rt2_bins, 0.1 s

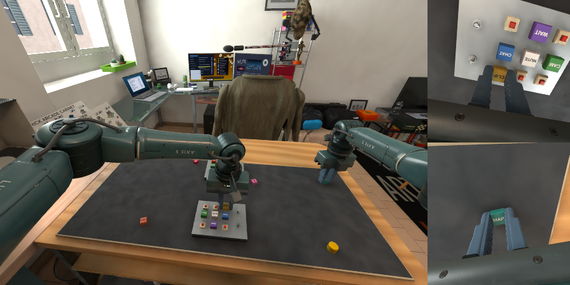R 611 -399 26, 0 0 -100, 12 -99 0, 18. L 465 -23 49, 1 0 -100, 6 100 0, 18. Base. Camera 116 3 491, 85 3 -53, 3 -100 0

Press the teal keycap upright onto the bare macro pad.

0 128 128 135 128 128 128 255 128 128 130 128 128 128 255 128 128 128
